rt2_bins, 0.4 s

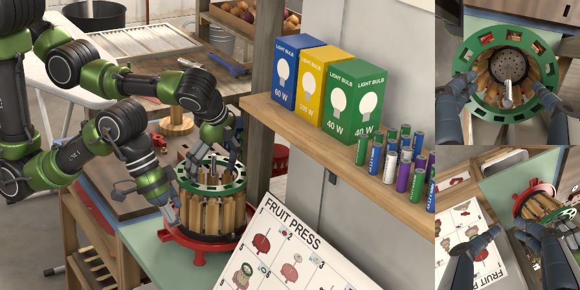R 330 -478 1031, 48 22 -85, 13 94 31, 22, tips 0 -20 145, 12 19 147, -12 19 146. L 507 -300 999, -4 8 -100, 99 14 -3, 92, tips 0 50 147, 12 -58 146, -12 -59 147. Base. Camera -115 -1528 1773, 41 79 -46, 90 -44 3

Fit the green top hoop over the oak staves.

0 128 128 128 128 128 128 211 128 128 128 128 128 128 128 128 128 128 128 127 128 128 128 0 128 128 128 128 128 128 128 128 128 128 128 128
